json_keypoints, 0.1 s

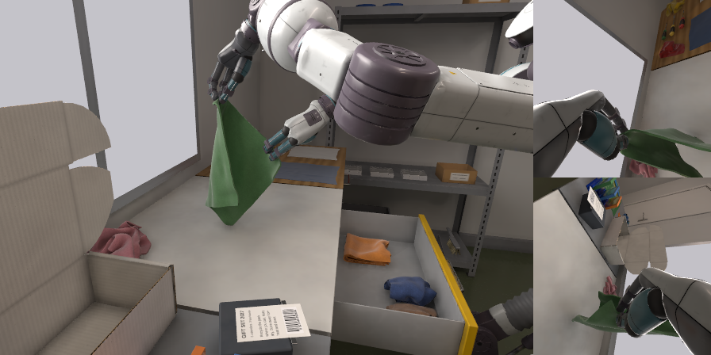R 753 28 1051, 69 -30 -66, 41 91 1, 0, tips 21 51 151, 29 68 154, 6 66 152. L 900 34 1195, 27 33 -91, -77 64 1, 0, tips 23 -52 151, 31 -70 154, 6 -66 152. Base. Camera 574 897 1273, 22 -93 -31, -97 -23 1
{"right": {"points": [670.8, 64.1, 1130.6, 749.2, 18.7, 1051.2, 757.3, 37.0, 1051.3], "thumb": [21.5, 51.1, 151.4], "index": [28.8, 68.4, 153.7], "middle": [5.7, 65.5, 152.5]}, "left": {"points": [867.7, -5.9, 1304.1, 892.0, 40.0, 1195.5, 907.4, 27.2, 1195.4], "thumb": [23.0, -52.4, 150.7], "index": [30.8, -69.6, 154.1], "middle": [5.8, -65.7, 152.1]}, "base": [0.0, 0.0, 0.000]}

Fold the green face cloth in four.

{"right": {"points": [667.9, 51.6, 1147.9, 740.5, 12.8, 1060.0, 747.8, 31.4, 1060.0], "thumb": [24.5, 71.8, 143.0], "index": [28.8, 53.5, 147.4], "middle": [6.1, 61.4, 150.3]}, "left": {"points": [873.2, -2.8, 1299.0, 895.2, 32.9, 1186.1, 909.0, 18.4, 1186.0], "thumb": [24.1, -70.6, 142.6], "index": [29.4, -53.8, 147.8], "middle": [6.1, -62.5, 150.4]}}
